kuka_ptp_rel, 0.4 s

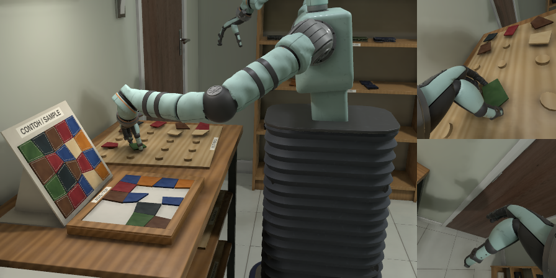R joints 32 142 -25 140 102 -51 90, 361 -376 274, 0 0 -100, 91 -42 0, 81, tips 13 -10 103, 18 89 104, 3 90 105. L joints 50 47 -39 71 110 -70 -5, 570 209 23, -20 -19 -96, -71 70 1, 35, tips 13 -6 104, 13 -71 105, 5 -37 63. Torso joints 250. Base. Camera 88 1537 486, 18 -94 -30, -98 -18 0

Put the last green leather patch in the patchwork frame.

L: PTP_REL {A1 0.40, A2 0.67, A3 0.02, A4 0.86, A5 0.39, A6 -0.54, A7 1.00}
L: GRIP(19.4)
L: SET_thumb({thumb_x 0.7, thumb_y -7.0, thumb_z 0.0})
L: SET_index({index_x 0.9, index_y 6.0, index_z 0.0})
L: SET_middle({middle_x 0.0, middle_y -0.5, middle_z -4.6})
